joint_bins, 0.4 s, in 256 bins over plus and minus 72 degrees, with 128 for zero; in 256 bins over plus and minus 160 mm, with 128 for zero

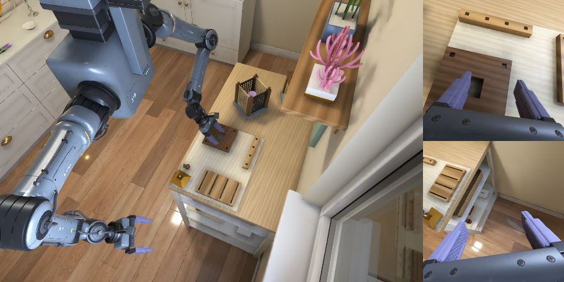R joints -31 116 -70 128 50 -2 -112, 212 -456 1062, 58 24 -78, 37 -93 -1, 94. L joints 46 41 -123 109 34 -60 -103, 353 145 891, 62 -8 -78, -14 -99 -1, 76. Torso joints 698. Base. Camera 507 -608 2045, -13 52 -84, 97 23 -2

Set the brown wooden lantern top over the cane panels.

128 128 128 128 128 128 128 255 126 125 129 124 123 131 130 206 128 128 128 128
